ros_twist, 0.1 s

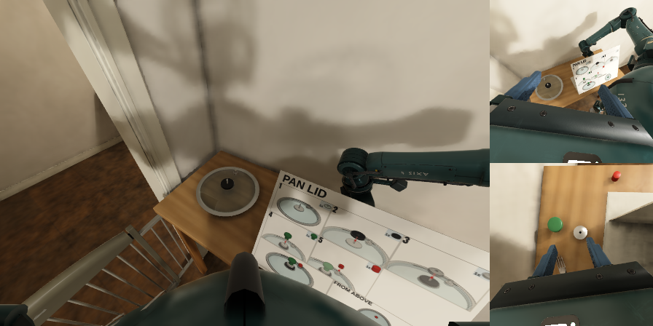R 399 -371 967, -14 -47 -87, -97 26 1, 56. L 245 147 1447, 47 -67 -58, -88 -42 -23, 110. Base. Head 0 42. Camera 113 0 1434, 74 0 -67, 0 -100 0

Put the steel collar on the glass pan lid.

right_twist: {linear: {x: -0.080, y: -0.077, z: -0.159}, angular: {x: 0.09, y: -0.02, z: 0.09}}
right_gripper: {position: 0.056}
left_twist: {linear: {x: 0.000, y: 0.000, z: 0.000}, angular: {x: 0.00, y: 0.00, z: 0.00}}
left_gripper: {position: 0.110}
cmd_vel: {linear: {x: 0.000, y: 0.000}, angular: {z: 0.00}}
head: {pan: 0.00, tilt: 0.00}
